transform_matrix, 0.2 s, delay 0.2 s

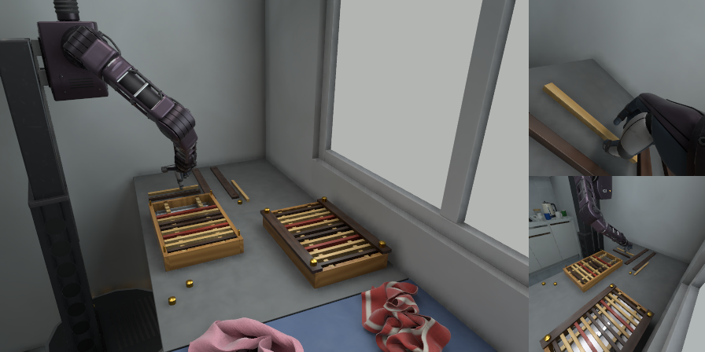R 336 -5 30, 3 17 -98, 14 97 17, 16, tips 12 19 104, 12 59 105, 5 36 62, -8 34 56, -18 33 50. Base. Camera -52 -1330 614, 47 80 -38, 86 -51 -1
matrix: -0.990 0.142 0.027 0.336 0.144 0.974 0.172 -0.005 -0.001 0.174 -0.985 0.030; gripper: 0.016; thumb: 0.012 0.019 0.104; index: 0.012 0.059 0.105; middle: 0.005 0.036 0.062; ring: -0.008 0.034 0.056; little: -0.018 0.033 0.050
base: 0.000 0.000 0.000

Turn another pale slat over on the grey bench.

matrix: -0.989 0.143 0.023 0.336 0.145 0.976 0.164 -0.003 0.001 0.166 -0.986 0.015
